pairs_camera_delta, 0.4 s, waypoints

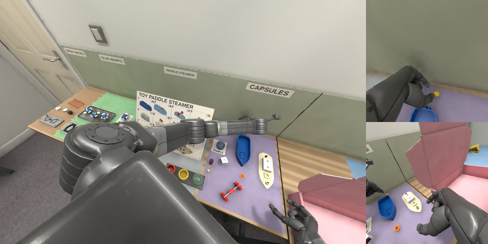R 375 314 471, -16 -15 98, 98 -16 13, 40, tips 15 9 125, 15 84 125, 6 43 75, -10 40 66, -21 39 60. L 392 37 763, 36 53 77, 24 74 -62, 9, tips 15 -30 124, 15 -63 126, 6 -44 74, -9 -40 66, -22 -39 60. Base. Head 45 50. Camera 672, 0 -64 -77

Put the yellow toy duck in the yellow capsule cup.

R: position x=+1 y=+0 z=+0 rotation rx=+0.1 ry=+0.0 rz=+0.0 grip=+1 thumb thumb_x=+0 thumb_y=+0 thumb_z=+0 index index_x=+0 index_y=-1 index_z=+0 middle middle_x=+0 middle_y=+0 middle_z=+0 little little_x=+0 little_y=+0 little_z=+0 | L: position x=+12 y=+21 z=+29 rotation rx=+0.1 ry=-0.2 rz=+0.0 grip=+1 thumb thumb_x=+0 thumb_y=+0 thumb_z=+0 index index_x=+0 index_y=+0 index_z=+0 middle middle_x=+0 middle_y=+0 middle_z=+0 ring ring_x=+0 ring_y=+0 ring_z=+0 little little_x=+0 little_y=+0 little_z=+0 | base forward=+0 left=+0 turn_left=+0.0 | head pan=-0.1 tilt=+0.0
